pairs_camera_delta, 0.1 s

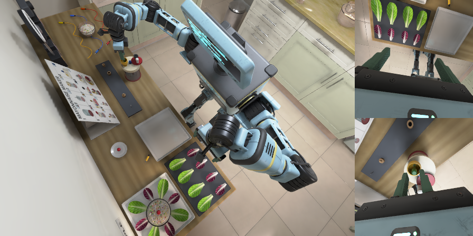R -315 -360 952, -11 40 91, -8 -92 39, 27. L 111 114 657, -10 38 92, -58 -77 26, 110. Base. Camera 1819, 10 -38 -92

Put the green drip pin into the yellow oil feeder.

R: position x=+5 y=-5 z=-11 rotation rx=-0.9 ry=+3.2 rz=+7.8 | L: position x=+0 y=+0 z=+0
